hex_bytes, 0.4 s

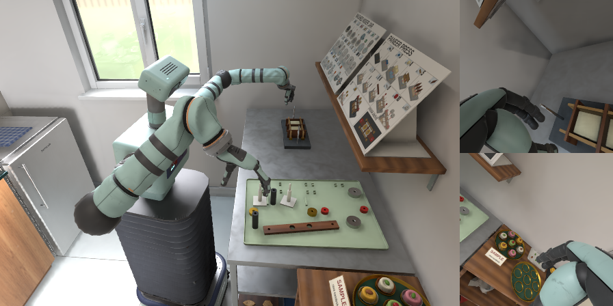R 16 437 496, -1 100 0, 96 0 -28, 81, tips 13 -10 103, 18 89 104, 3 90 105. L 293 670 1446, 0 100 1, -57 0 -82, 30, tips 13 -18 105, 20 -61 105, 5 -60 105. Base. Camera 874, -2 57 82, 100 4 0

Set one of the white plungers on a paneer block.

7FC7FD800800800800000800800800800800800800800800A18BED86F802802B0D9FD800800800800800800800800800800800800
